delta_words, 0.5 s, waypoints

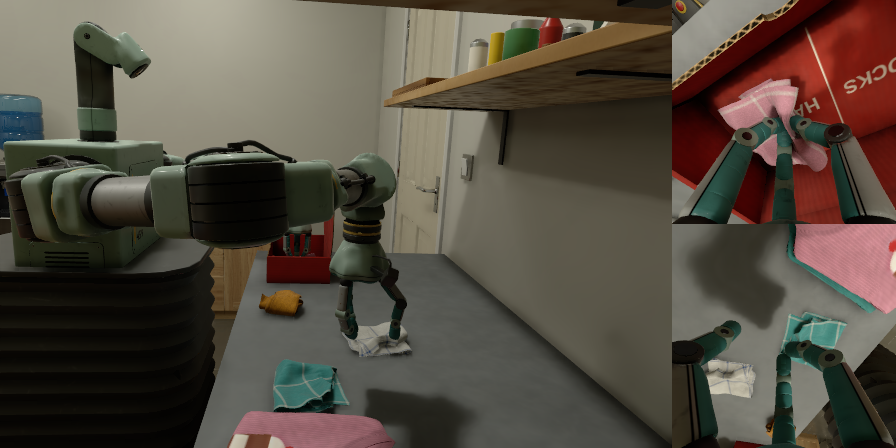R 46 313 696, -1 100 0, -100 -1 8, 38, tips 0 -61 146, 9 5 146, -9 5 147. L -106 401 1378, 0 100 -1, -9 1 100, 1, tips 0 15 147, 6 -1 148, -4 -2 148. Base. Camera 443, 1 20 98, 100 -4 0

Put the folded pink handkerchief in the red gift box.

R right 0 tipaway 0 open 1t500500500i500500501m500500500 L left 1 down 13 away 10 tipaway 0 open 15t500481490i475512482m524513482 B500500500
